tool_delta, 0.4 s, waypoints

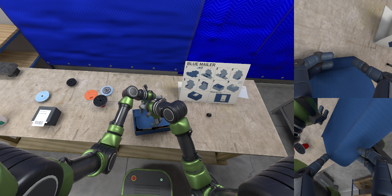R 5 670 307, -22 97 11, 74 24 -62, 69, tips 0 -44 145, 12 42 146, -12 42 146. L 44 801 478, 31 92 21, 94 -34 8, 40, tips 0 29 129, 12 -28 131, -12 -29 131. Base. Head 3 57. Camera 1792, 0 84 54, 100 0 0

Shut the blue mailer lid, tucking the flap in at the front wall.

R500508525508506498501t500500500i500500500m500500500 L489498506500500500501t500500500i500500500m500500500 B500500500
